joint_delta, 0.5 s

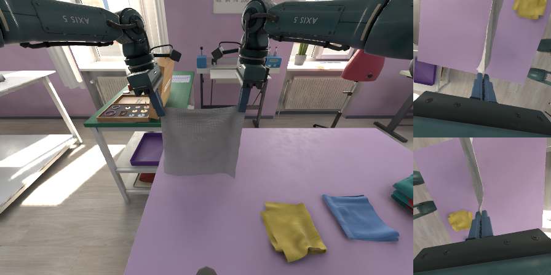R joints 121 14 -116 59 -54 89 -52, 563 -101 1128, 1 7 -100, 100 0 1, 2. L joints 127 20 -130 67 -39 78 -58, 560 132 1116, 1 -19 -98, -100 -1 -1, 2. Torso joints 394. Base. Head 0 35. Camera 117 0 1339, 81 0 -58, 0 -100 0

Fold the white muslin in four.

R495501498502498494500498 L488476523463465553503499 T501 B500500500
